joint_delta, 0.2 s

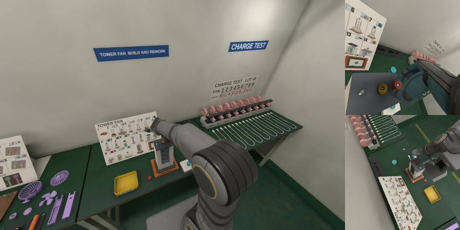R joints -15 -1 -6 120 -43 46 82, 454 -16 259, 0 1 -100, 68 -73 -1, 28, tips 12 19 104, 20 60 105, 5 59 105. Torso joints 569. Base. Camera 20 128 776, 75 -29 -60, -36 -93 0

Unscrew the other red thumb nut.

R481623515355542742777501t500501500i500499500m500500500 B500500500
